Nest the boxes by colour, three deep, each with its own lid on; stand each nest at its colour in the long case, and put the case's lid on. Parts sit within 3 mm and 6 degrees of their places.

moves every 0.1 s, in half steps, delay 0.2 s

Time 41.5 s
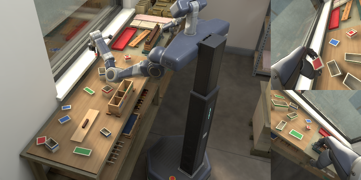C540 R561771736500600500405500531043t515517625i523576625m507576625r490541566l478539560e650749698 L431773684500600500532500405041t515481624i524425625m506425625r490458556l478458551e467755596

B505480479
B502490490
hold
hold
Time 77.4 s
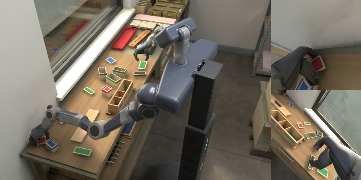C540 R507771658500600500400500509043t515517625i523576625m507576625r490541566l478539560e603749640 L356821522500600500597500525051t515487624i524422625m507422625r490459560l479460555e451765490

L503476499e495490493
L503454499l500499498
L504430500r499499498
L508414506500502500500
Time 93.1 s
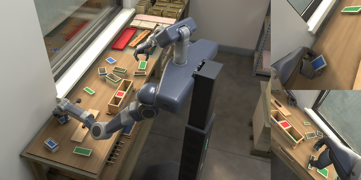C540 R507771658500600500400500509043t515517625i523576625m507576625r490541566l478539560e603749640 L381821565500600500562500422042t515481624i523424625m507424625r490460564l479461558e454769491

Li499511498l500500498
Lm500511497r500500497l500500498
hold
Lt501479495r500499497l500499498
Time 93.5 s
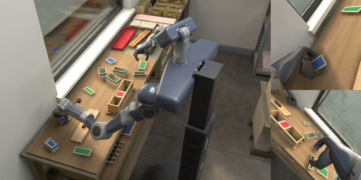C540 R507771658500600500400500509043t515517625i523576625m507576625r490541566l478539560e603749640 L381821565500600500562500422041t515481624i523425625m506425625r490460561l479460555e454769491

hold
hold
Lr500499498l500499498
L503500499
hold
Lr499498499
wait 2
L501478494500498500500
L499454488500494500500
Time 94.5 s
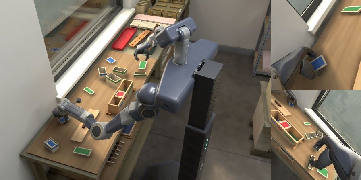C540 R507771658500600500400500509043t515517625i523576625m507576625r490541566l478539560e603749640 L381821565500600500563500422041t515481624i523425625m506425625r490457556l478458551e454769491

L497438474500484500500
L497436461499474497500
L497450453499468497500
L495466453501464498500
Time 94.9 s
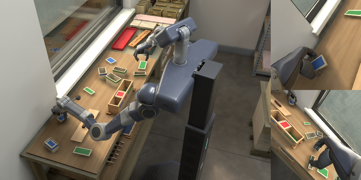C540 R507771658500600500400500509043t515517625i523576625m507576625r490541566l478539560e603749640 L381813562500600500567500426041t515481624i523425625m506425625r490457556l478458551e454768488

L496478455499462497500
L496484460499464497500e501498485
L496490460501464498500
L496490460501464498500
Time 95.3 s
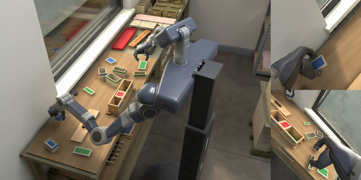C540 R507771658500600500400500509043t515517625i523576625m507576625r490541566l478539560e603749640 L380805552502600500585499447041t515481624i523425625m506425625r490457556l478458551e455769483

L497494461500464496500
L496496462502464496500
L496496462501462498500
L496498460501462498500
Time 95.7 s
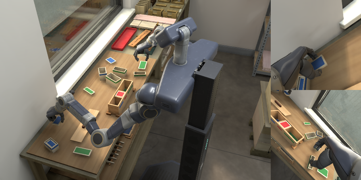C540 R507771658500600500400500509043t515517625i523576625m507576625r490541566l478539560e603749640 L379803544504600501596497472041t515481624i523425625m506425625r490457556l478458551e456770481

L496498460501464498500
L497498461501464498500
L497500461501464498500
L496500462501464498500e496494500
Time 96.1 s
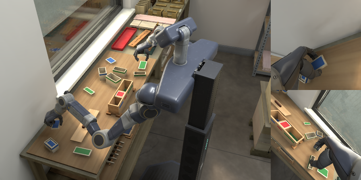C540 R507771658500600500400500509043t515517625i523576625m507576625r490541566l478539560e603749640 L378803535504600504600496501041t515481624i523425625m506425625r490457556l478458551e457771480

L496500462501464498500
L496500460501464498500
L496502460501464498500
L497502461501464498500
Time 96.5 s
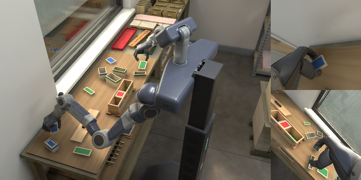C540 R507771658500600500400500509043t515517625i523576625m507576625r490541566l478539560e603749640 L377803527504600506596494528041t515481624i523425625m506425625r490457556l478458551e457771480

L497502461503464499500
L496502460502464501500
L497504461500466500500
L497506465501468498500
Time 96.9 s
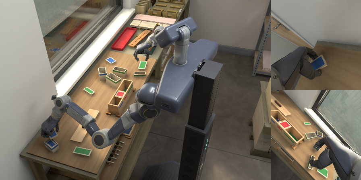C540 R507771658500600500400500509043t515517625i523576625m507576625r490541566l478539560e603749640 L376803519503600509584492554041t515481624i523425625m506425625r490457556l478458551e457771481

L498510472503476499500
L501512480500484500500
L502512487500490500500
L500508496
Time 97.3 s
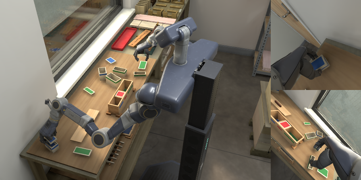C540 R507771658500600500400500509043t515517625i523576625m507576625r490541566l478539560e603749640 L375805511501599511569491572041t515481624i523425625m506425625r490457556l478458551e456771481

L501506498
hold
hold
hold
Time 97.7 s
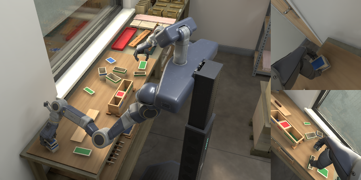C540 R507771658500600500400500509043t515517625i523576625m507576625r490541566l478539560e603749640 L375807510501599511566491575041t515481624i523425625m506425625r490457556l478458551e457771482

L500502500
L498504499499502497500
L499506497
L501506498
L503504495
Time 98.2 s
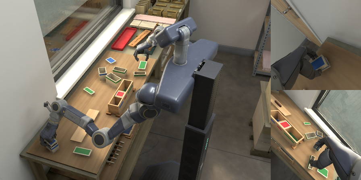C540 R507771658500600500400500509043t515517625i523576625m507576625r490541566l478539560e603749640 L374808510502599510566491574041t515481624i523425625m506425625r490457556l478458551e456771482

L502502492
L503504495493500501500e494494499
L502508501486500502500
L500514504486500502500
